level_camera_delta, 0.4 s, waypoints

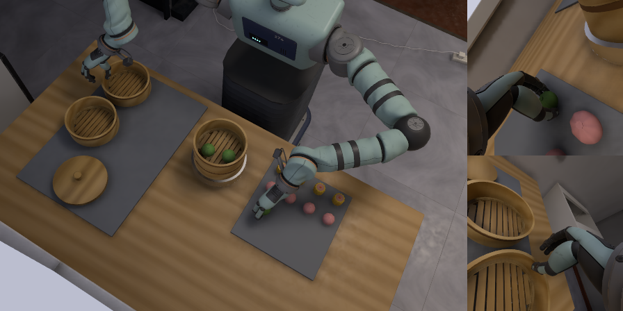R -337 1027 760, 0 100 -1, -97 0 -26, 28, tips 13 19 105, 18 60 105, 4 59 105. L 164 1095 378, 0 100 0, 71 0 71, 33, tips 13 -17 104, 18 -63 105, 3 -63 105. Base. Camera 1916, 6 89 44, 100 -7 0

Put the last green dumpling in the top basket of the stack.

R500501501500500500501t500500500i500500500m500500500 L496455506501501500482t501489498i500507499m500505499 B500500500
